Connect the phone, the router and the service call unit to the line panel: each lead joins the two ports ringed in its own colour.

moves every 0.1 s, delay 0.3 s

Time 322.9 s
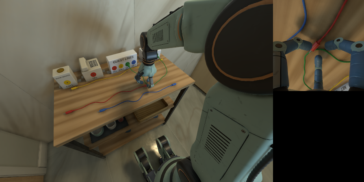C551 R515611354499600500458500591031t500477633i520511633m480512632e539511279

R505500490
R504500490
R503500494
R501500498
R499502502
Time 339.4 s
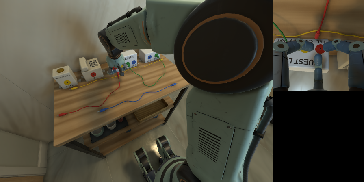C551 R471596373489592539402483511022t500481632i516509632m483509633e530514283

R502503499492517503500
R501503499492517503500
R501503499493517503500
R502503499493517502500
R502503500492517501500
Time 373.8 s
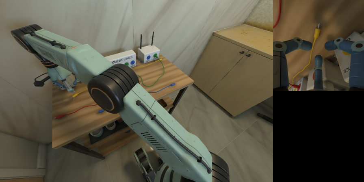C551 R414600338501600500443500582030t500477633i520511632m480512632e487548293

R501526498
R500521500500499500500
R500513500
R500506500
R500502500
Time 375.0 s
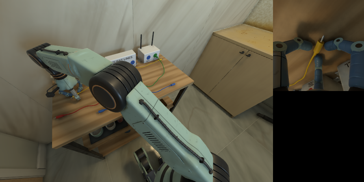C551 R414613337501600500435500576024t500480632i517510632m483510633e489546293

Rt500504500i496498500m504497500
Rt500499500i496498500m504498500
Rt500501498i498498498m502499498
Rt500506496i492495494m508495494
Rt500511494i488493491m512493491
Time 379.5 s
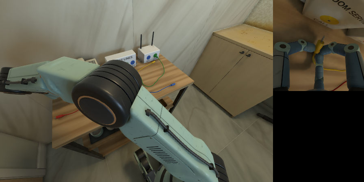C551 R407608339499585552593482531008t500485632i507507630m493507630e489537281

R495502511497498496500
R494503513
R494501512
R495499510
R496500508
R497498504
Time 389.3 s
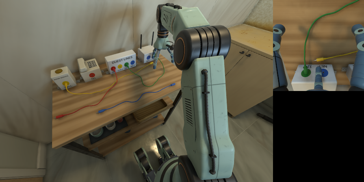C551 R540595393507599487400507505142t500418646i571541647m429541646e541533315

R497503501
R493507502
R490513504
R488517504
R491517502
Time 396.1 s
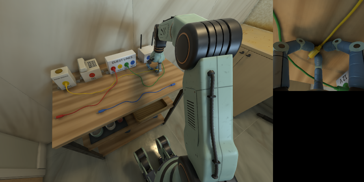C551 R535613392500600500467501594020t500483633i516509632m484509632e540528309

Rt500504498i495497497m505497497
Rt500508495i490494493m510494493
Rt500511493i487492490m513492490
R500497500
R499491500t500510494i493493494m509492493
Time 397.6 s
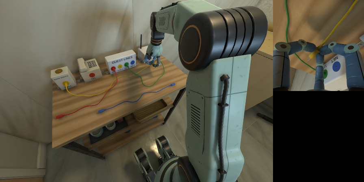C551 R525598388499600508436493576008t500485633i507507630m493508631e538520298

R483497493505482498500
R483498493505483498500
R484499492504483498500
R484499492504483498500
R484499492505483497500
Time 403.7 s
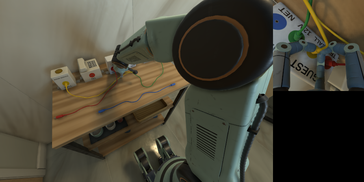C551 R475604386482575564418525449007t500486633i508507630m496509631e530514284

Rt500514491i488491490m509488489
Rm510488489
Rt500509493i493494493m505492492
R500499499t500499497i504500499m494498498
Rt500492499i512505502m486502501
Rt500492500i514505503m485505502
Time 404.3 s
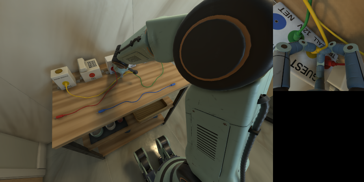C551 R475604385482575564418525448007t500485633i507506631m495509631e530514284

R501499498t500492501i512505503m486504503
R501497497t500497500i505502501m487504503
R502495497m488502503
R504491495499501501500t500501500m490501502
R512484489497504502500
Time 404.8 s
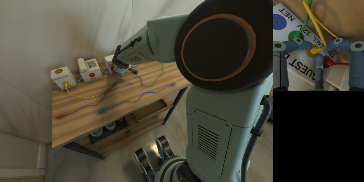C551 R476603384482575564418525448031t500476633i521512633m481512632e531514283

R520477483495507504500m497500501
R527476481493510506500m504499500
R530481483491512507500m506499500
R530486486490513507500m506499499
R529490488490513507500
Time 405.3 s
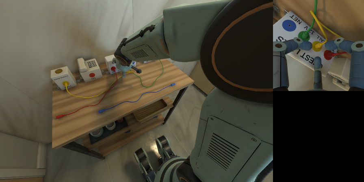C551 R486593376483578560411514457034t500477633i521512633m475513634e538509274

R528492489490514506500
R528494490490515506500
R527496492490515506500
R527496493491515505500
R527497494491515505500
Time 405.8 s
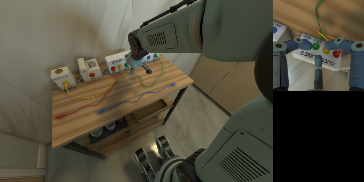C551 R500589370486586550403497477031t500477633i521512633m480512633e544506265

R526498493491515505500
R525499494491515504500
R526499494491515503500
R526500495491515503500
R526500495491516503500
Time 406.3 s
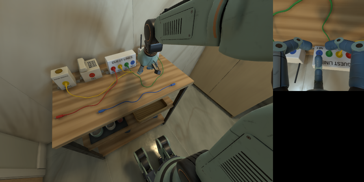C551 R514588366489592538401485507031t500477633i521512633m480512633e544506262

R525501494491516502500
R525501494492516502500
R525501495492516502500
R526502495492516501500
R525503495492516500500
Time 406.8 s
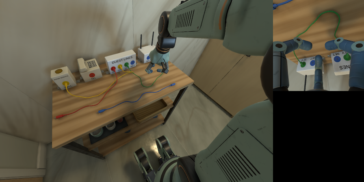C551 R529588362493597525409483538031t500477633i521512633m480512633e543506263

R525503495492516500500
R525504495492516500500
R525505494493517500500
R525507494493517499500
R524509495493515498500
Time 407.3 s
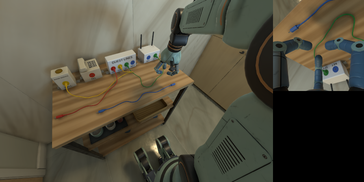C551 R544590358497599510428490569031t500477633i521512633m480512633e542507267

R520511496494513498500
R516513496496510499500
R510512498497506499500
R505511499498503499500
hold
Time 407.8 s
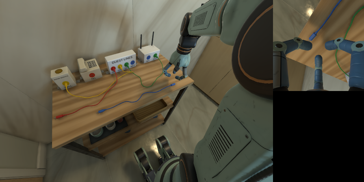C551 R555595356500600501446499584031t500477633i521512633m480512633e543508273

hold
R500500500
hold
R500502500
R499507500
R498515501500499500500
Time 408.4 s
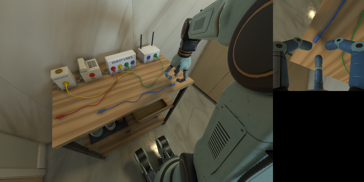C551 R556598356500600499448501586031t500477633i521512633m480512633e543509274

R498526501500498500500
R498534500
R499528500
R500518500
R500509500
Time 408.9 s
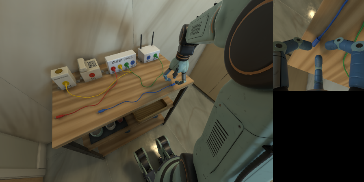C551 R555607356500600499447501585031t500477633i521512633m480512633e543510278

hold
hold
Rt500504500i496498500m504498500
hold
Rt500504500i496498500m504498500
Rt500504500i496498500m504498500
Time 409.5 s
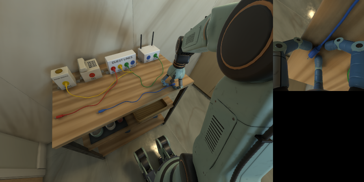C551 R555613356500600499447501585030t500477633i520511632m480512632e544511280

Ri496498501m504498501
Rt500503500i496498500m504498500
Rt500504500i496498500m504497500
Rt500499500i496497500m499500500
Rt500503498i496497497m504497497
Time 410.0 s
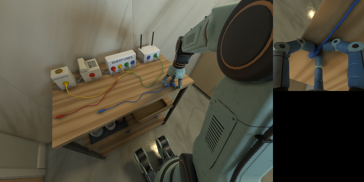C551 R555613356500600499447501585018t500483633i514508632m486509632e543511280

Rt500507495i491494493m510494493
Rt500511493i488493490m514492490
Rm511492492
R500496500501499500500i492494494
R500489501
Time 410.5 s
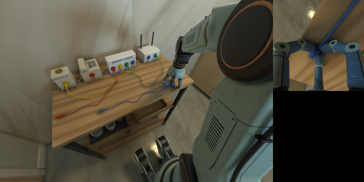C551 R555613356500600499447501585008t500484632i507506629m492507630e544511280

R499481502501497500500
R497475505502493500500
R496474508503488500500
R495477510504484500500
R494483512504483500500t500509495i495494496m506493495
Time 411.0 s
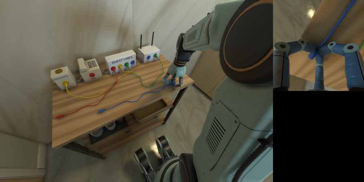C551 R555606357500600502442499581007t500484632i506506629m493507630e543509277

R493488512505482500500t500507496i497496497m504494496
R493492512505482500500
R493493512505482499500
R493495512506482499500
R493497512506482498500
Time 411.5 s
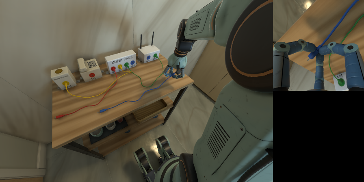C551 R551597363499600510419493558007t500484632i507506629m493507630e543509275

R494498511505482498500
R494499512506482498500
R494500512506482497500
R493500512506482496500
R493501512506483496500
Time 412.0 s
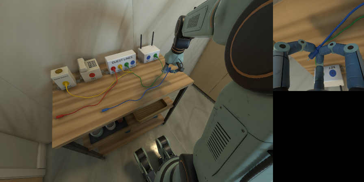C551 R548595370498598520404492526007t500484632i507506629m493507630e543509275

R493502512506482496500
R493502513505482496500
R492502514505483496500
R492503515506483495500
R492504515507483495500
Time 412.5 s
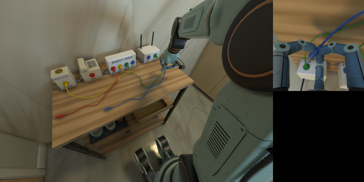C551 R544596377497596529400499492007t500484632i507506629m493507630e542509277

R491505517506483495500
R490507519506483494500
R488509521506483494500
R487513523506484494500
R487516525506487495500
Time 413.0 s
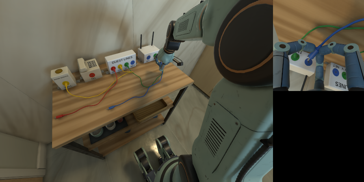C551 R539598386496593537407510464007t500484632i507506629m493507630e542511281

R487518526504490496500t500508496i496495497
R488516522503494497500t500509495i495494495m506493494
R492512514502497499500i494494495
R496507507t500510494i494493494m507493493
hold
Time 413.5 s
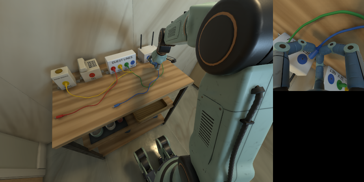C551 R532606399495590544421523444007t500484632i507506629m493507630e540517293

hold
hold
R497500508500503501500t500507496i497495497m504494496
R494501515499505502500
R493502516
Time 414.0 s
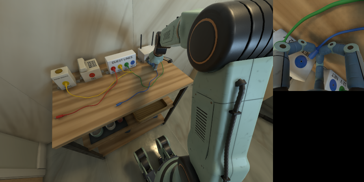C551 R531608402495589545422524443007t500485632i507506629m493507630e540518294

R494501514500501501500
R495499510
R497499507
R498498504
R498498503t500508495i496495496
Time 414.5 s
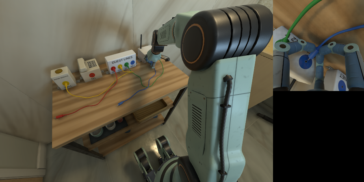C551 R528609409495589544419522446007t500484632i507506629m493507630e539522301

R498496502503500501500t500509495i494494495m504493495
R499495501506500503500t500510494i492493494m505492494
R499494500508499504500m506492493
R498493500509498505500t500511493i492493493
R498492501510498506500
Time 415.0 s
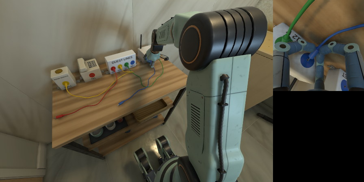C551 R527608410492587548419523447007t500484632i507506630m494508630e539521299

R498493502511498505500t500512493i491493493m507491492
R498496502509499504500
R500499502506500503500t500510495i493494495m506492494
Rt500509495i494495496m504493495
Ri493494495m505492494
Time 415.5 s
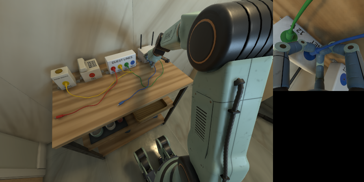C551 R526605411484577562418524448007t500485632i507506630m495508630e540518294

Rt500511494i491493494m507491493
Rt500511493i491493493
R499499501t500512492i489492492m509490491
R498499503t500513491i488491490m510489489
R497499506
R496499508
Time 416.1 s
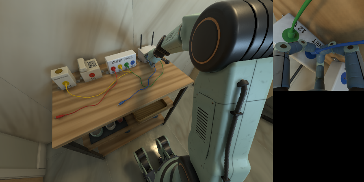C551 R526605411482575564418525449007t500485632i507506630m495508630e540517294

R496500508
R497500506
R497500507
hold
R497499506
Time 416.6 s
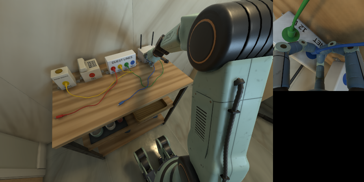C551 R525604413482575564418524449007t500486632i508506629m495508630e540518296

R498499503
R500499500
R501500498
R501500497
hold
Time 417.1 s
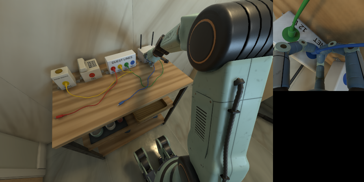C551 R525604412482574564418525449007t500486632i507506630m495508630e540518295

hold
R501499499t500510494i491493493m508492492
Rt500504498i497498498m503497498
Rt500499500i501500500m499500500
R500499498t500497500i503501500m497501500
R501498497t500495499i504502499m496502499
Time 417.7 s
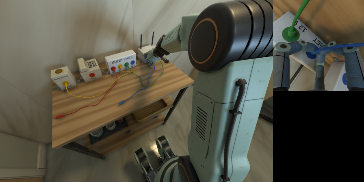C551 R526604412482575564418525449007t500485633i507506630m495508631e540518295

R502498497t500491499i511505501m487505500
R501495497t500493500i511505502m488503502
R498490496498501501500t500497500i508503502
R495485488496505503500t500501500
R492483479494508505500
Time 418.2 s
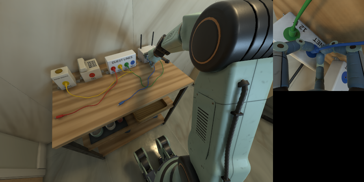C551 R526603411482575564418525449022t500477632i514509631m487511631e541517293

R490485474492511507500
R488488472491513508500m499499500
R486492471490513508500i501500501
R485494472490513507500
R485496472490514507500
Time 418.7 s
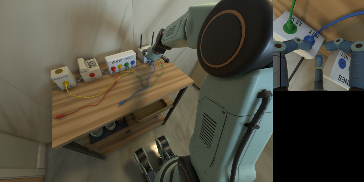C551 R522596401484579559410512459030t500477633i519511632m481512633e540512283

R485497472490515507500
R486498473491515506500
R486498474491515506500
R485500474491514506500
R485500473491515505500
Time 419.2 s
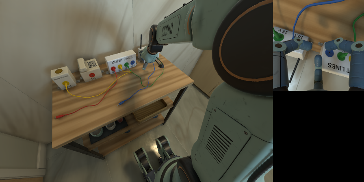C551 R514593384487587547401493487030t500477633i520511633m480511633e540509275

R485500473491515504500
R485500474491515504500
R485501474491516504500
R485502474491516504500
R485502474491516504500
